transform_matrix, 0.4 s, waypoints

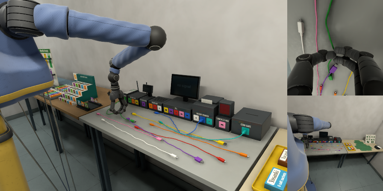R 573 -195 32, -1 -4 -100, 99 -11 -1, 0, tips 0 -8 158, 15 6 159, -15 5 160. Base. Camera -368 -1119 570, 77 57 -31, 57 -82 -9
matrix: 0.113 0.994 -0.012 0.573 0.993 -0.113 -0.037 -0.195 -0.038 -0.008 -0.999 0.032; gripper: 0.000; thumb: 0.000 -0.008 0.158; index: 0.015 0.006 0.159; middle: -0.015 0.005 0.160
base: 0.000 0.000 0.000

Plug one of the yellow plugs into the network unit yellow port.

matrix: 0.041 0.999 -0.010 0.571 0.998 -0.041 -0.038 -0.150 -0.038 -0.009 -0.999 0.017; thumb: 0.000 0.000 0.153; index: 0.015 0.000 0.156; middle: -0.015 -0.003 0.156
